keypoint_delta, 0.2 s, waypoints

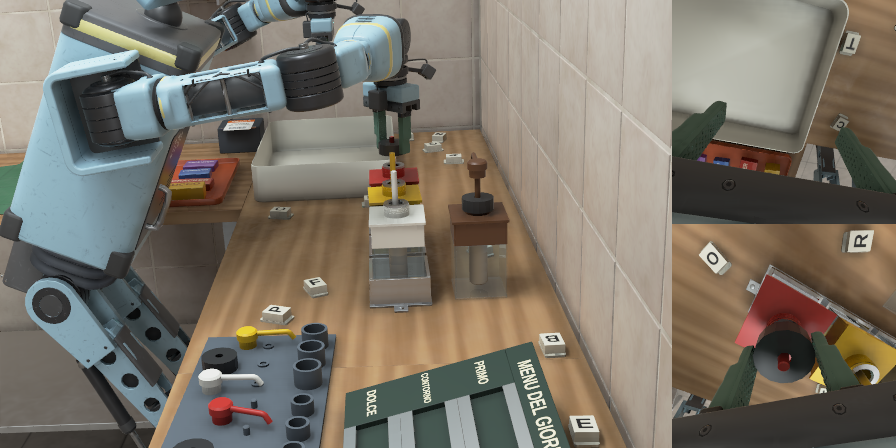R 82 474 1786, 0 100 0, 64 0 -77, 54. L -49 393 2198, 0 100 0, -4 0 -100, 110. Base. Camera 684, -2 33 94, 100 6 0

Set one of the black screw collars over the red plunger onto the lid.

R500519500506501493493501508 L500500501501499499501501499 B499500500
